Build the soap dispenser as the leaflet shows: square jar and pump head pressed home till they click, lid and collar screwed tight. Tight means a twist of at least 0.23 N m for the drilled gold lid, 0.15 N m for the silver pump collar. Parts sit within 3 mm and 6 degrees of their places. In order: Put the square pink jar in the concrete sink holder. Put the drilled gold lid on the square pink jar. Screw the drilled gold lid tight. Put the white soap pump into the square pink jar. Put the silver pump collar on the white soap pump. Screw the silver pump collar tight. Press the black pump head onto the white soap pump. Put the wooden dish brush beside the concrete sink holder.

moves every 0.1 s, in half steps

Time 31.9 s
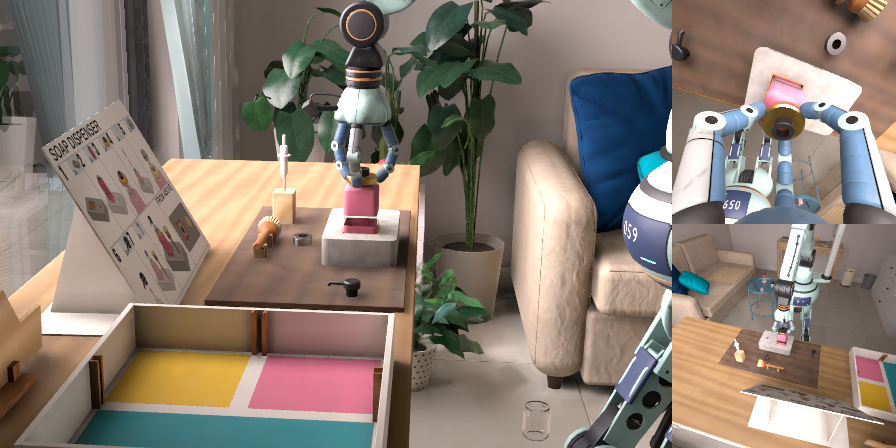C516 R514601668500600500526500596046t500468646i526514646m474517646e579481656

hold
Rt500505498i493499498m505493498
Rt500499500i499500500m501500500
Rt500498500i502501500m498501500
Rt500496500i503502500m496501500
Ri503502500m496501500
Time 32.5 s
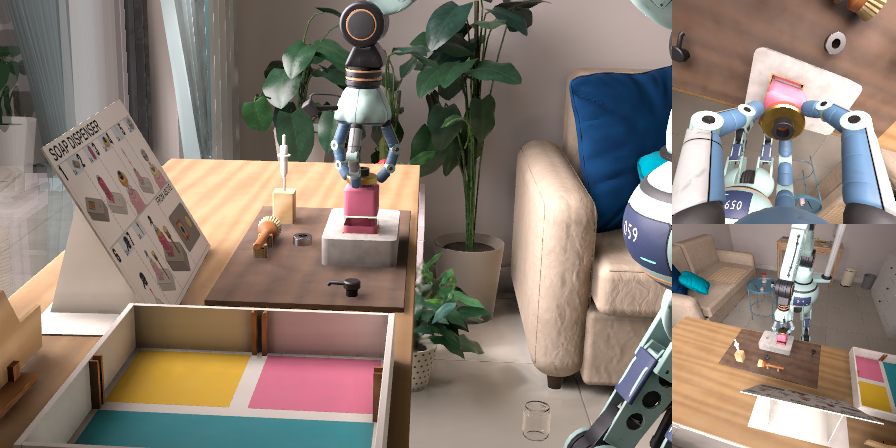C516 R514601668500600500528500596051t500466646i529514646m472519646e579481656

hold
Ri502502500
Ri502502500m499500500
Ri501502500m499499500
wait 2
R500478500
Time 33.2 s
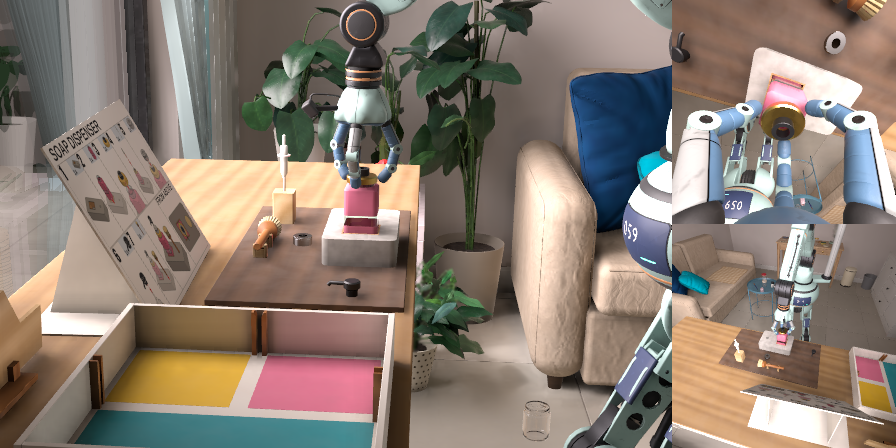C516 R514601668500600500528500596057t500463646i531518646m469518646e579481656

R500454500500498502500t500506500i496498500m505497500
R502436500503492512500t500512500i490495500m510494500
R500432506506482522500t500512500m510494500
R484442529510472527500t500505500i491495500m509495500
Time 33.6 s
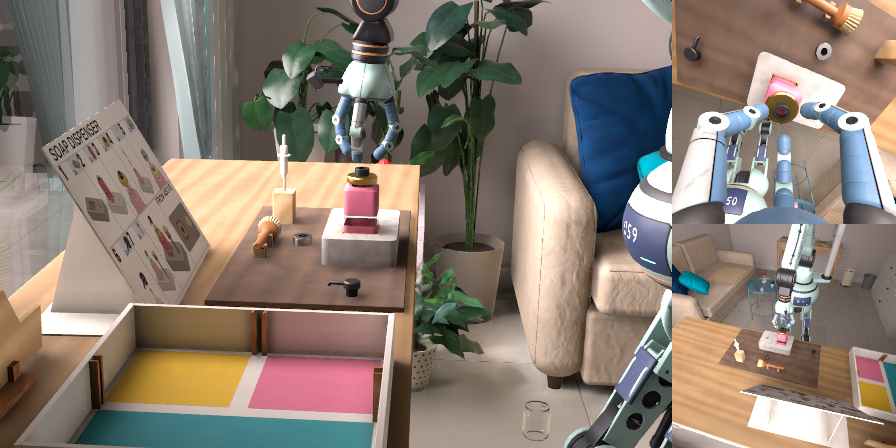C516 R514588668491600502521500598039t500474647i524514646m476514647e587473655

R468462556514466527500t500504500i497498500m504498500
R455482575516464525500t500503500i497498500m503498500
R448494583517466521500t500504499i497498499m503498499
R446498586519466517500t500501500i498499500m501499500
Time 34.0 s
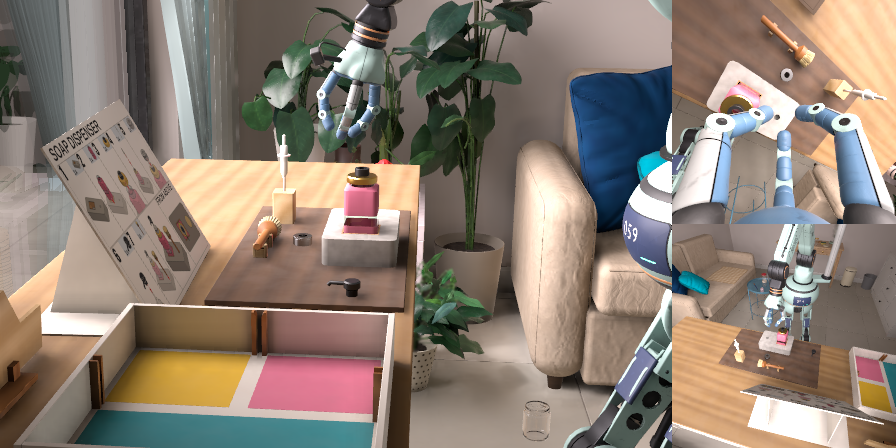C516 R506583681474596507499492600030t500477646i520512646m481511646e590471659

R446498586519466511500t500503499i496498499m505497498
R446500586518468505500t500499501i501501501m499500501
R446502588516468501500t500500501i501500501
R444502588516468497500
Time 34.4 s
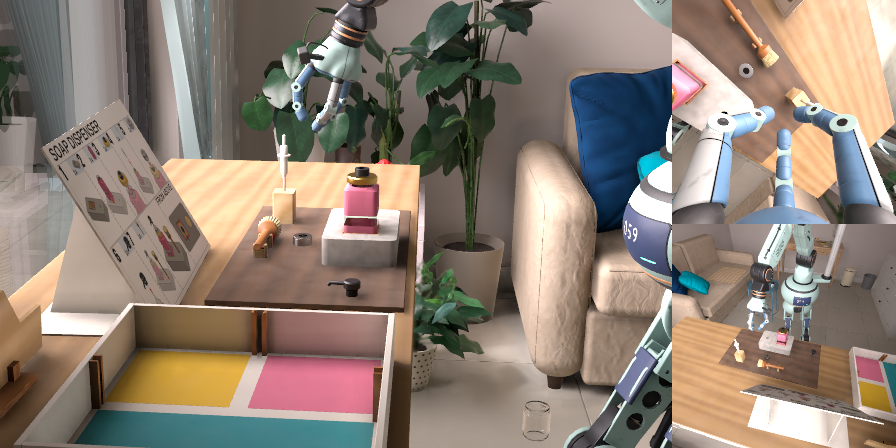C516 R492583702465593511472478593027t500478647i519511646m482510646e583479668

R446502586517468493500m499501500
R450506579515468491500
R455512569513470491500
R471518542510478495500
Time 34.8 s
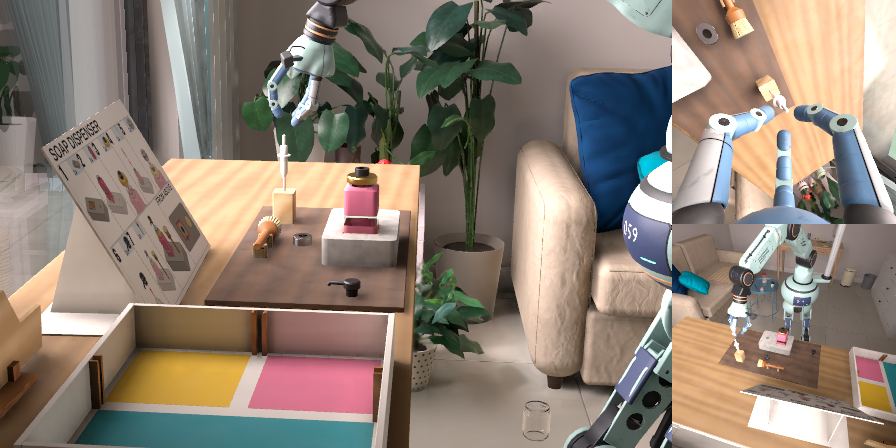C516 R483584718468594513451472583028t500478647i519511647m481511647e575493677

R489522517506488498500
R498516504504494500500
hold
R500502500
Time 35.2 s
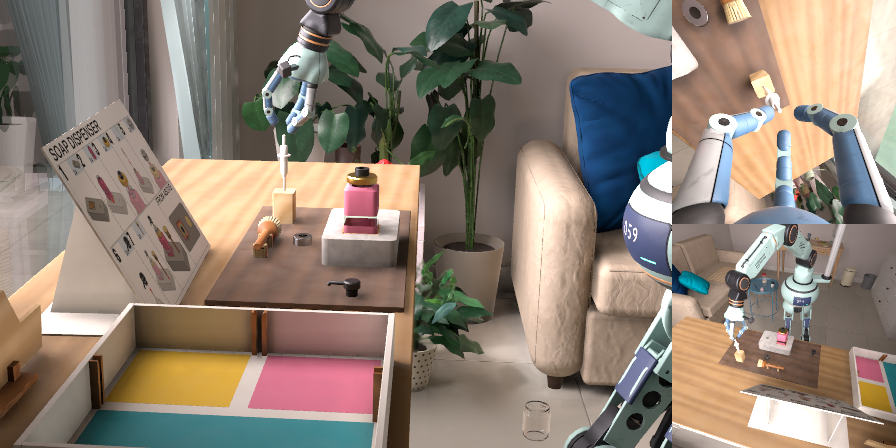C516 R480588722469594514444470577028t500478647i519511647m481511647e573497679

hold
hold
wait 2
R498516500
R498532500
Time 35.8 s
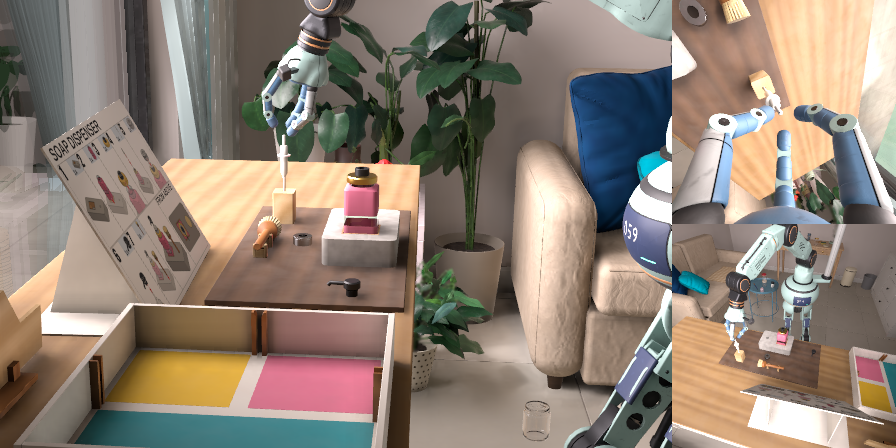C516 R480590722469594514444470577028t500478647i519511647m481511647e573497679

R498542498
R498544498
R498536500
R498524500
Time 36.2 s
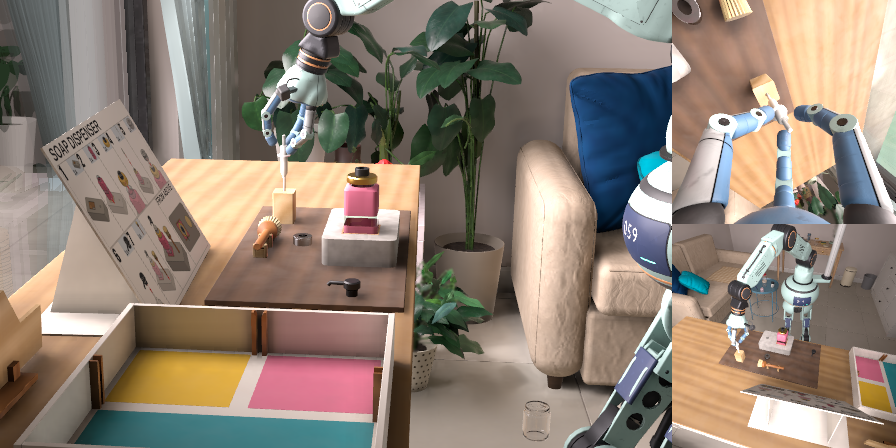C516 R480598722469594514444470577028t500478647i519511647m481511647e570501680

R500514500
hold
hold
Rt500506500i495498500m504498500
hold
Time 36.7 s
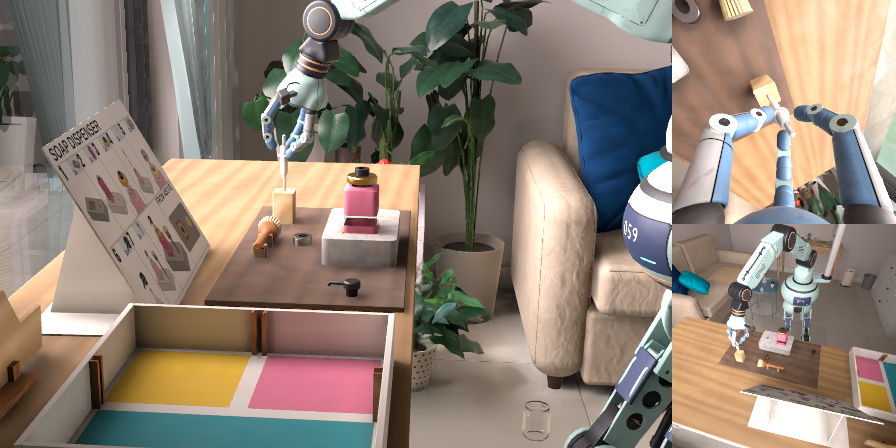C516 R480599722468594514444470577026t500480647i519510647m482511647e570502680

Rt500506500i495498500m504498500
Rt500506500i495497500m504497500
Rt500506500i495497500m504497500
Rt500506500i495497500m504497500
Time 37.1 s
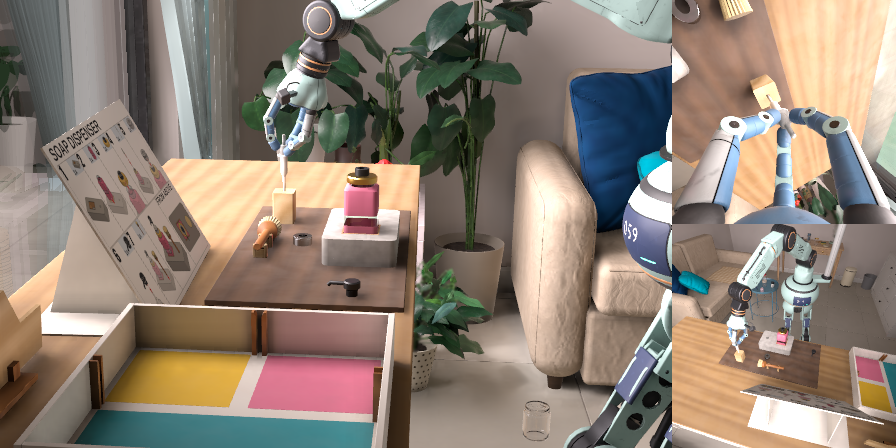C516 R480599722468594514444470577013t500488647i513508647m486508647e570502680

Rt500502499i498499499m502499499
Rt500508495i491494494m509495494
Rt500513492i483490489m517491490
Rt500517490i479488486m520488487
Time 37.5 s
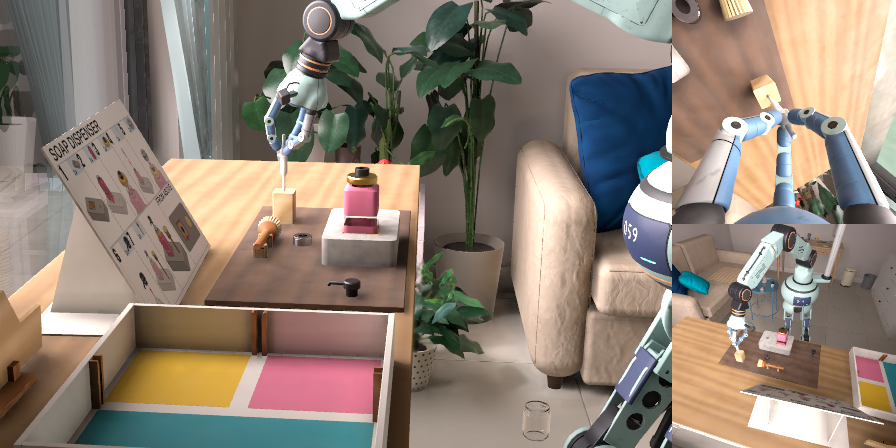C516 R480599722469594514444470577011t500488647i512507647m487507646e570502680

Ri480489487
hold
hold
R500476500
R500452500
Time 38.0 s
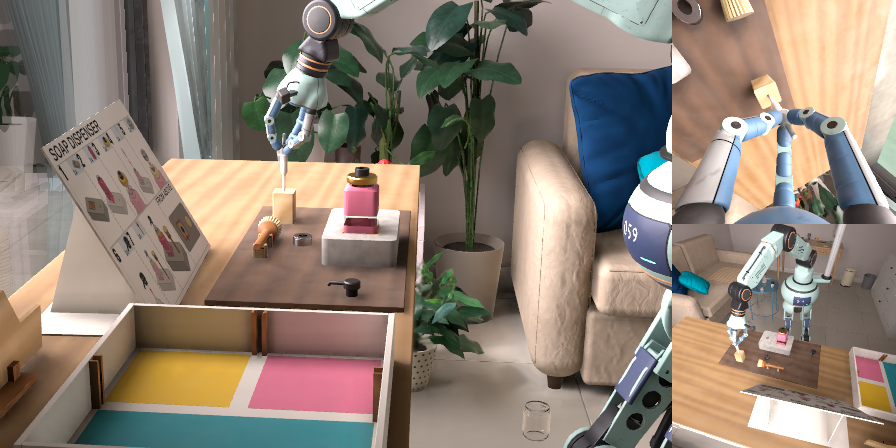C516 R480599721469594513444470577010t500489647i511506646m488507646e570501680

R500432500
R500420500500498500500
R502412498500496500500
R507412490500494498500
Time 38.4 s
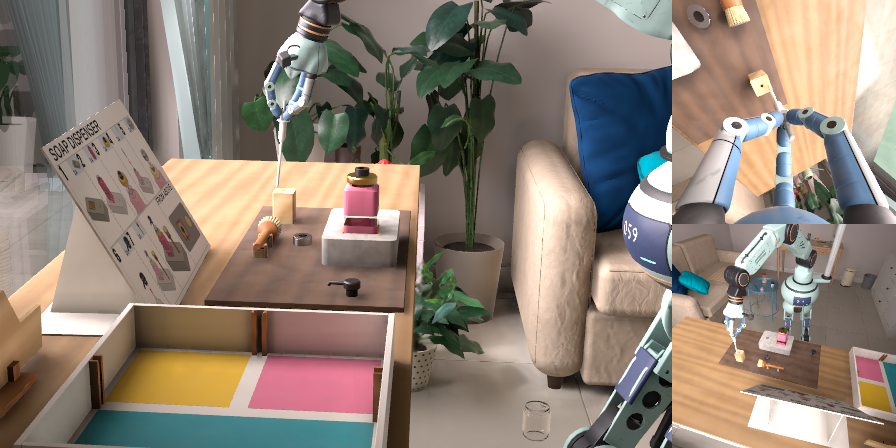C516 R480583721469594513443470577008t500491646i511505646m488507646e574494678

R522426465500492498500
R540440439500490496500
R551456423500490496500t500514492i480491487
R554466418498490496500
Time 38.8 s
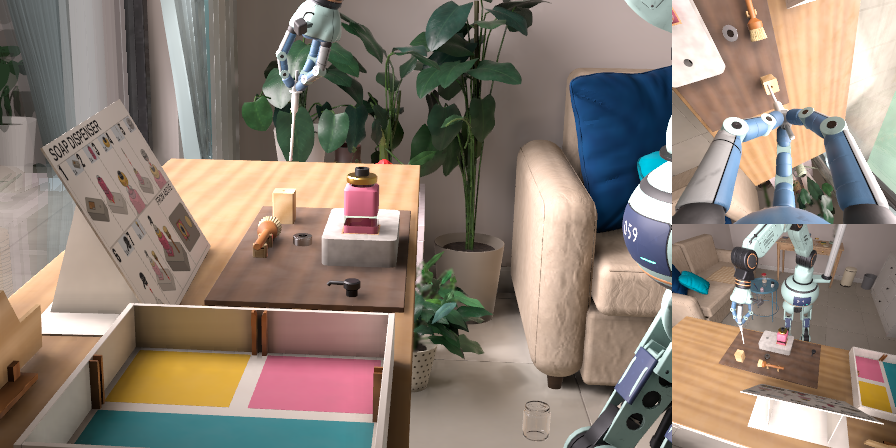C516 R487567710469594511437471572008t500491646i511505646m488507646e583480671

R554470416498490496500
R554472416498490496500
R556472414498490496500
R554472416498490496500i480492487
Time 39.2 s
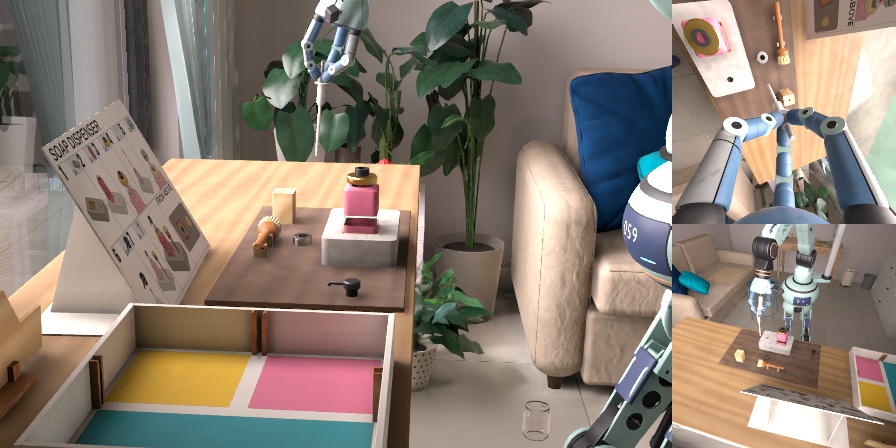C516 R499561691470595509431472567008t500491646i511505646m488507646e594468661

R554472418498490496500
R554474418498490496500
R552478419498490496500
R547488429498492496500
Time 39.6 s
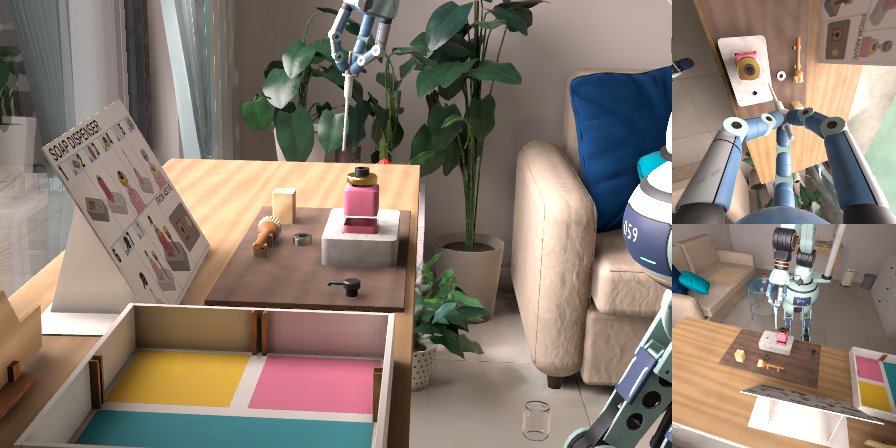C516 R511555673471596506426474562008t500491646i511506646m488507646e607460653

R529504454498494498500
R511516481498494498500i480493488m520489487
R502516494
R500508498
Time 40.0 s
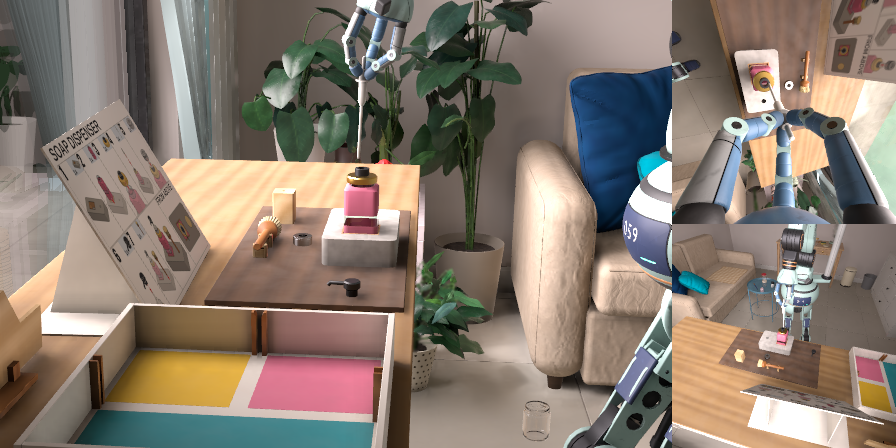C516 R515557667472596504423475559008t500491646i510506646m487507646e609458651

R502502498
hold
R500500500
hold
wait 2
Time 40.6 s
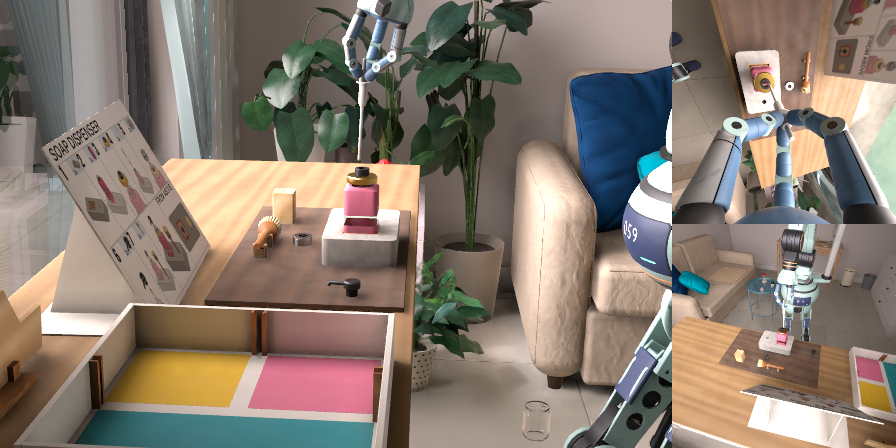C516 R515557667472596504423475559008t500491646i510506646m487507646e609458651

R498518498504500496500
R496538498507500492500t500513493i479493488
R496556500507500492500
R500568500
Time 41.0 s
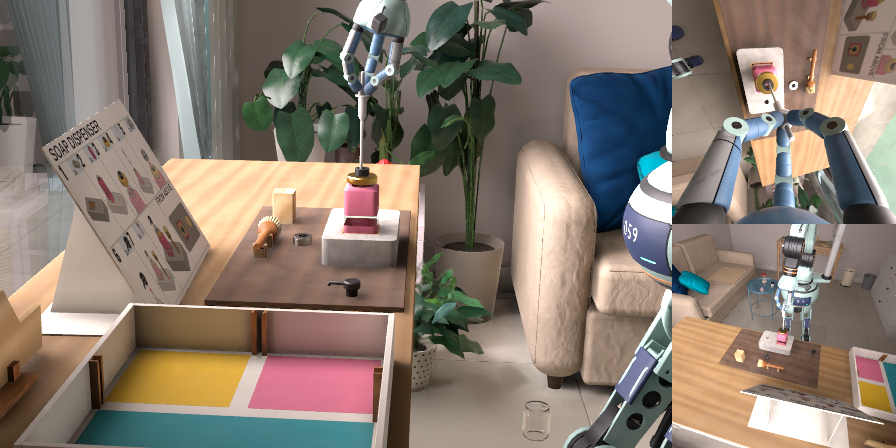C516 R515565667476597508422477558008t500491646i510506646m487507646e605461651

R500574500
R500570500
R500558500i479493487m521490486
R500546500
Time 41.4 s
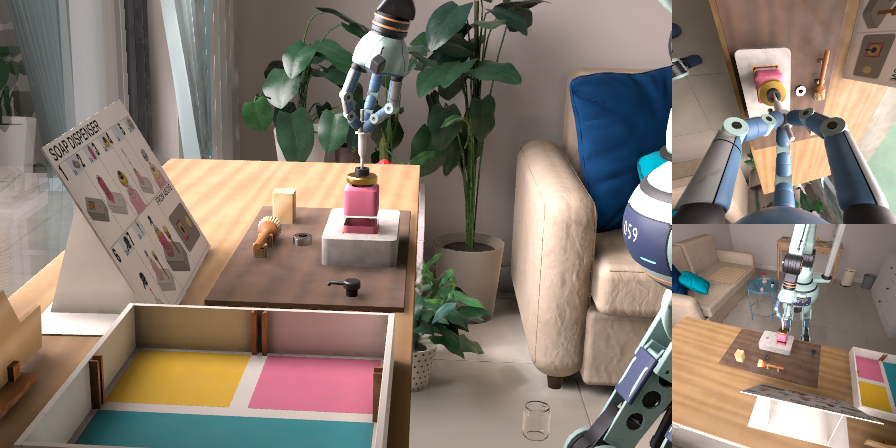C516 R515578667477597508422477558008t500491646i510506646m487507646e597465652

R500534500
R500530500
R500532500
R500534500
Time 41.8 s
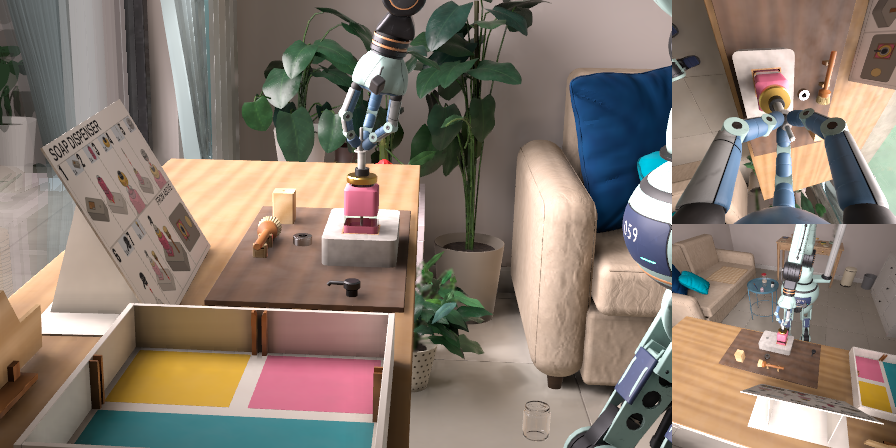C516 R515587667477597508422477558008t500491645i510507646m487507646e593468653

R500534500
R500532500
R500520500
R500506500
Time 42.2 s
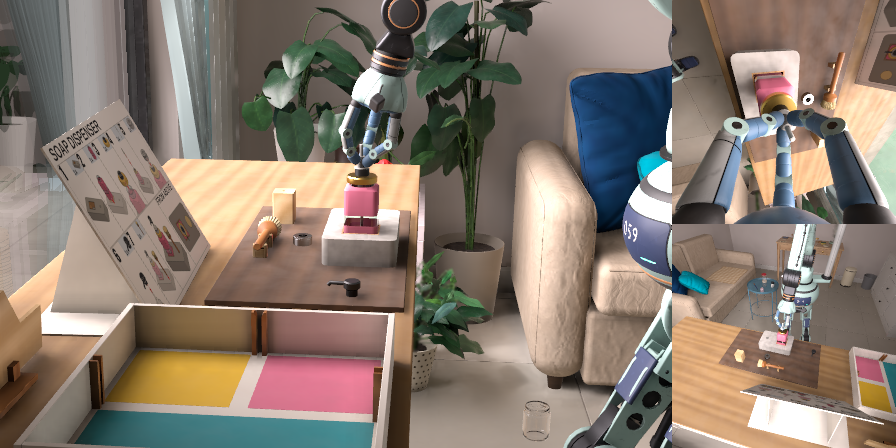C516 R515593667477597508422477558008t500491646i510507646m487507646e590470653

Rm522491486
Rt499512493
Rt499509495i484494491m517493490
Rt500503498i494498497m506497497
Rt500499500i501500500m499500500
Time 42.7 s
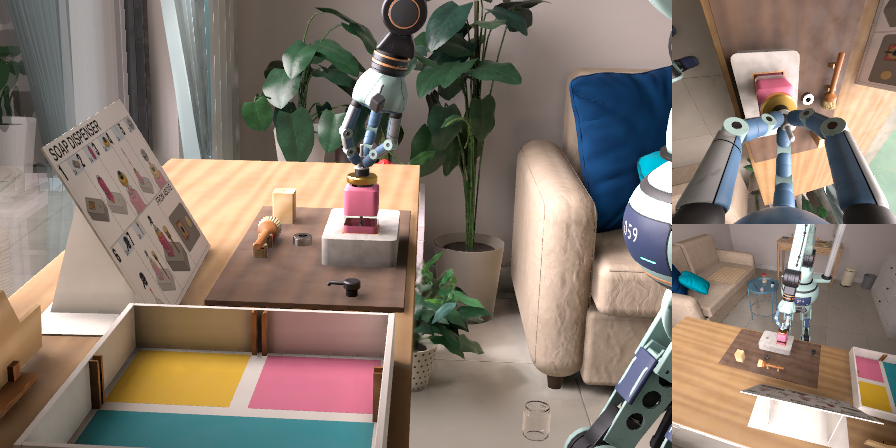C516 R515593667477597508422476558009t500491646i510507646m487507646e590470653

Rt500497500i503502500m497501500
Rt500495500i504503500m496502500
Rt500487500i509505500m492506500
Ri507504500m494504500
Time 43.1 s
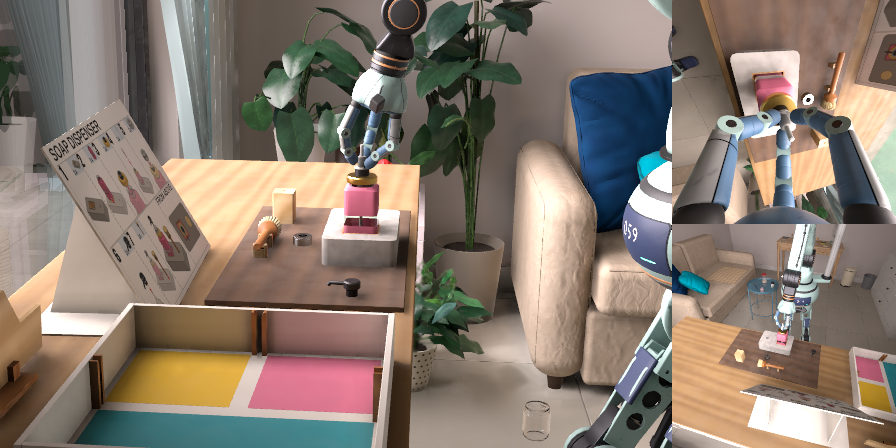C516 R515593667477597508422476558020t500484646i515510646m482509646e590470653

Rt500493501i505502501m498502501
hold
hold
R500478500m501500500
